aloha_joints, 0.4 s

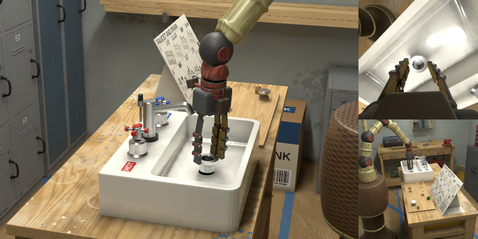R joints -60 16 29 93 -5 40 -104, 325 483 956, 6 -1 -100, 20 98 0, 56. Torso joints 246. Base. Camera -469 1630 1606, 57 -73 -37, -79 -62 2
[-1.049, 0.284, 0.507, 1.629, -0.085, 0.702, -1.822, 0.43, 0.246, 0.000, 0.000, 0.000]

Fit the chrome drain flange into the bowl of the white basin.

[-1.043, 0.298, 0.514, 1.624, -0.088, 0.686, -1.824, 0.37, 0.246, 0.000, 0.000, 0.000]
